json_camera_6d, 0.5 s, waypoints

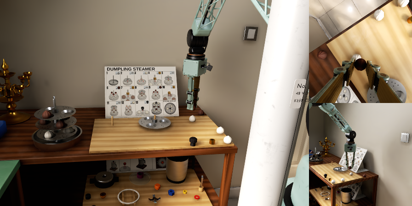R 199 6 1337, -2 94 33, -52 27 -81, 36. Camera 546, 3 -95 -32
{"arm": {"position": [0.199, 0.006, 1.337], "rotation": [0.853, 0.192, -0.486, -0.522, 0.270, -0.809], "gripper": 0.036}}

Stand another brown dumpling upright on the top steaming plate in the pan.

{"arm": {"position": [0.020, -0.030, 1.269], "rotation": [0.853, 0.193, -0.485, -0.521, 0.261, -0.813], "gripper": 0.031}}
